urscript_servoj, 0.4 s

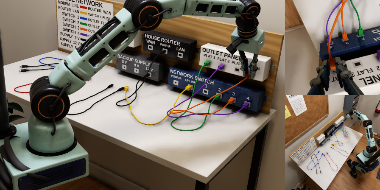R joints 17 43 8 54 10 62 -35, 751 -93 989, 41 16 -90, -35 94 1, 15. Torso joints 228. Base. Camera -345 -1007 1492, 52 75 -41, 83 -55 4
servoj([0.2900, 0.7482, 0.1395, 0.9348, 0.1704, 1.0799, -0.6121])
rq_move(228)
set_torso([0.228])
set_base([0.000, 0.000, 0.0000])

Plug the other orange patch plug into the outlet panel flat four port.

servoj([0.2795, 0.7736, 0.1369, 0.8930, 0.1658, 1.0937, -0.6024])
rq_move(254)
set_base([0.000, 0.000, 0.0001])
